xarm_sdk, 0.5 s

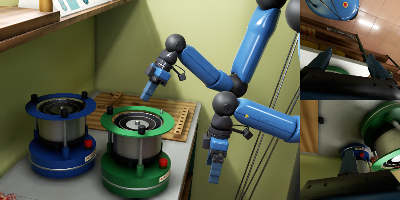R 522 -34 224, 44 20 -88, -43 90 0, 0. L 282 235 100, 6 0 -100, 0 100 0, 94. Base. Camera 429 1271 719, 5 -93 -36, -100 -8 5
right.set_servo_cartesian([521.9, -34.4, 223.9, -179.8, 28.9, -154.6])
right.set_gripper_position(0)
left.set_servo_cartesian([281.5, 235.0, 99.8, 179.9, 3.3, 179.8])
left.set_gripper_position(850)
base.move(0.0, 0.0, 0.0)

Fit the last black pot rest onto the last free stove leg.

right.set_servo_cartesian([524.8, -45.7, 214.2, -179.8, 25.1, -157.7])
right.set_gripper_position(289)
